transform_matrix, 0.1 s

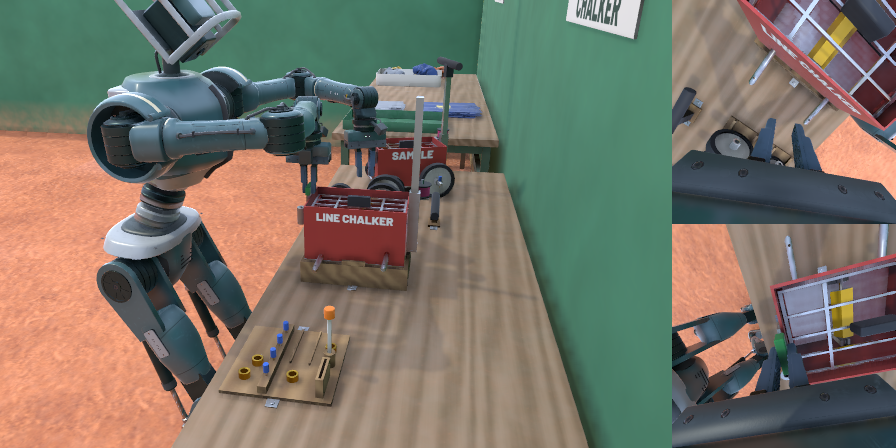R 309 149 972, 0 1 -100, 100 7 0, 11. L 422 326 972, 5 -9 -100, -87 -50 0, 24. Base. Camera 734 -1207 1459, -23 89 -38, 97 25 0
right matrix: -0.075 0.997 -0.001 0.309 0.997 0.075 0.006 0.149 0.006 -0.001 -1.000 0.972; gripper: 0.011
left matrix: 0.494 -0.868 0.049 0.422 -0.864 -0.496 -0.086 0.326 0.099 0.000 -0.995 0.972; gripper: 0.024
base: 0.000 0.000 0.000

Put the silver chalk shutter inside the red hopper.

right matrix: -0.075 0.997 0.007 0.311 0.997 0.075 0.002 0.148 0.001 0.007 -1.000 0.972; gripper: 0.026
left matrix: 0.494 -0.868 0.048 0.422 -0.864 -0.496 -0.085 0.326 0.098 0.000 -0.995 0.971
